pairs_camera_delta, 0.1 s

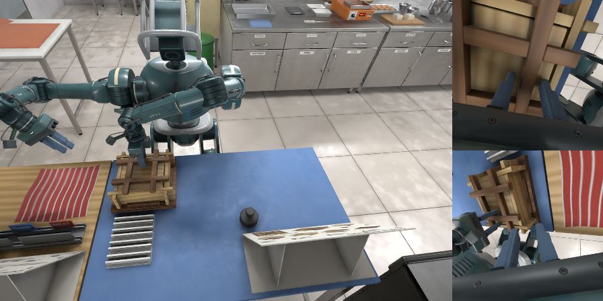R -543 -11 841, 48 55 68, -87 41 28, 26. L -330 36 982, -3 68 73, -12 -73 67, 38. Base. Camera 862, 4 -69 -72

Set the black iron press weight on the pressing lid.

L: position x=+1 y=-12 z=-14 grip=+17 | base forward=+0 left=+0 turn_left=+0.0
